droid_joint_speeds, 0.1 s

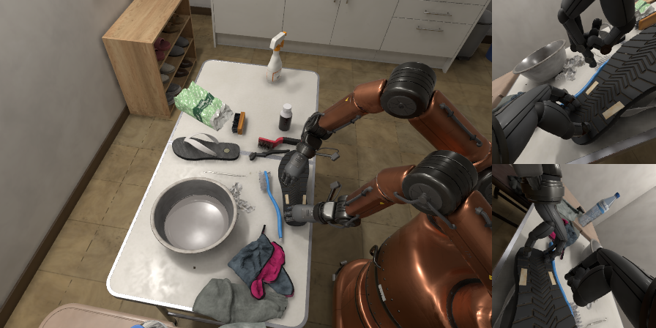R joints -10 48 -43 105 -98 -57 35, 493 -207 101, 9 12 -99, 50 85 15, 0, tips 18 37 68, 14 40 105, 6 37 63, -8 34 55. L joints -46 67 -15 110 34 -30 20, 459 -147 40, 8 -39 -92, -98 -18 -1, 35, tips 12 -15 105, 18 -61 105, 3 -64 106, -10 -61 102. Torso joints 32. Camera 551 380 947, 10 -61 -79, -98 -17 1

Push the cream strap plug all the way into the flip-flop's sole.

[-0.01, -0.12, -0.09, -0.06, -0.18, -0.09, 0.17, 1.00, 0.000, 0.000, 0.000, 0.000, 0.000, 0.000, 0.000, 0.000, 0.000, 0.000, 0.000, 0.000, 0.00, 0.00, 0.00, 0.00, 0.00, 0.00, 0.00, 0.74, 0.000, -0.047, -0.012, 0.000, 0.026, -0.005, 0.000, 0.014, -0.006, 0.000, 0.000, 0.000, 0.000]
